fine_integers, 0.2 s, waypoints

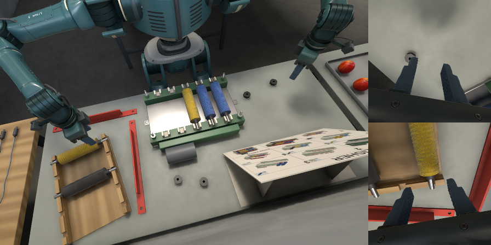R 356 -398 928, -1 0 -100, -96 -29 1, 54. L 320 401 967, 0 0 -100, 64 -77 0, 38. Base. Camera 690 -85 1491, -46 5 -89, 23 97 -7
35594,-39843,92799,25162,-18653,-86,5426,31987,40053,96658,29513,10727,21,3814,0,0,0

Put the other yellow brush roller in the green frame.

35910,-41657,92677,24568,-19382,-92,5426,32019,40033,96649,29520,10727,19,3814,3,1,0
